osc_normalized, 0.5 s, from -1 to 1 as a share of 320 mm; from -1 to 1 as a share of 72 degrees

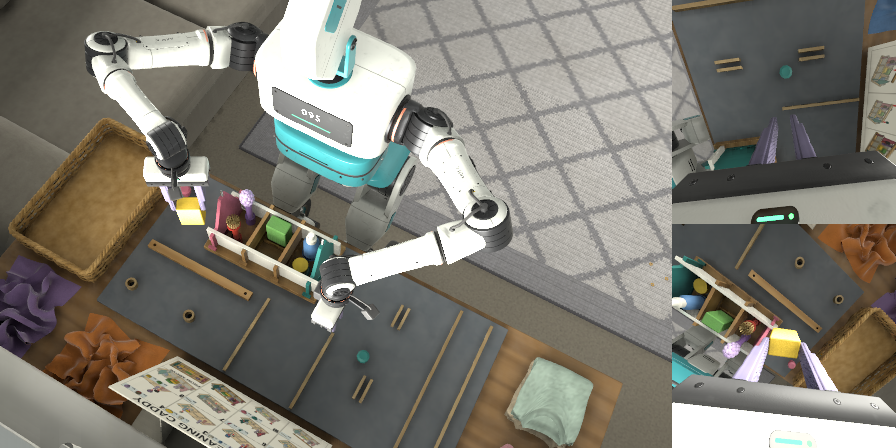R 414 -169 229, 0 0 -100, 51 -86 0, 55. L 461 239 128, 0 0 -100, 100 3 0, 24. Base. Camera 904 443 1583, -40 -20 -89, -49 87 3

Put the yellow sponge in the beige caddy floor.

[-0.086, 0.402, 0.042, -0.001, 0.002, -0.302, 0.33, 0.000, 0.000, 0.000, 0.000, 0.000, 0.000, 0.63, 0.000, 0.000, 0.000]
